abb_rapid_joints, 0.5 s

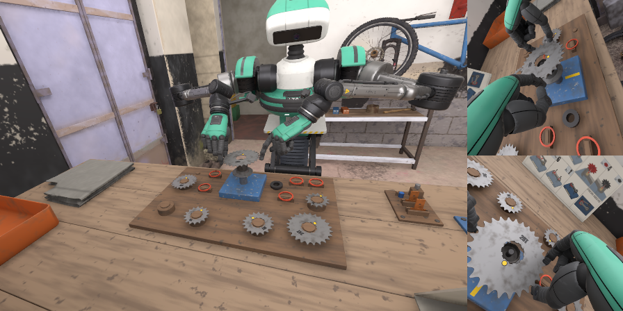R joints 80 69 -68 129 56 -75 56, 484 -198 127, 3 -1 -100, 100 9 3, 21, tips 15 22 125, 15 71 126, 6 43 74, -10 41 66, -21 39 60. L joints 89 41 -78 110 86 -59 -1, 465 -11 124, 0 -3 -100, -35 94 -3, 0, tips 33 -78 94, 29 -111 121, 6 -40 64, -10 -38 59, -22 -37 54. Torso joints 214. Base. Camera 1054 43 421, -85 -31 -43, -29 95 -10
T_ROB_R: MoveAbsJ [80.1,68.9,-67.9,129.4,55.7,-75.3,55.8], vmax, fine, tool0;
T_ROB_R: g_MoveTo 20.5;
T_ROB_R: Set_thumb [15.0,21.7,124.6];
T_ROB_R: Set_index [14.6,71.1,125.7];
T_ROB_R: Set_middle [6.3,43.5,74.5];
T_ROB_R: Set_ring [-10.0,40.7,66.2];
T_ROB_R: Set_little [-20.8,39.2,59.8];
T_ROB_L: MoveAbsJ [89.0,40.7,-77.6,110.2,85.9,-59.1,-1.2], vmax, fine, tool0;
T_ROB_L: g_MoveTo 0.0;
T_ROB_L: Set_thumb [32.6,-78.2,94.3];
T_ROB_L: Set_index [28.8,-110.7,121.1];
T_ROB_L: Set_middle [5.7,-40.3,64.3];
T_ROB_L: Set_ring [-9.9,-37.8,58.6];
T_ROB_L: Set_little [-21.9,-37.0,54.3];
Set_torso [214.3];
Set_base [0.0,0.0,0.0];

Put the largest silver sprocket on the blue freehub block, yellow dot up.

T_ROB_R: MoveAbsJ [82.9,67.3,-70.4,128.9,55.2,-76.7,55.5], vmax, fine, tool0;
T_ROB_R: g_MoveTo 17.2;
T_ROB_R: Set_thumb [18.0,24.3,124.0];
T_ROB_R: Set_index [15.6,68.7,125.3];
T_ROB_R: Set_middle [6.2,44.4,74.3];
T_ROB_R: Set_ring [-10.1,40.9,66.2];
T_ROB_R: Set_little [-20.5,39.2,59.8];
T_ROB_L: MoveAbsJ [87.5,41.8,-77.4,111.0,85.4,-56.8,-0.9], vmax, fine, tool0;
T_ROB_L: Set_index [30.5,-118.0,117.7];
T_ROB_L: Set_middle [5.7,-39.7,64.4];
T_ROB_L: Set_ring [-10.0,-37.4,59.2];
T_ROB_L: Set_little [-21.7,-37.1,54.3];
Set_base [0.0,0.1,0.0];
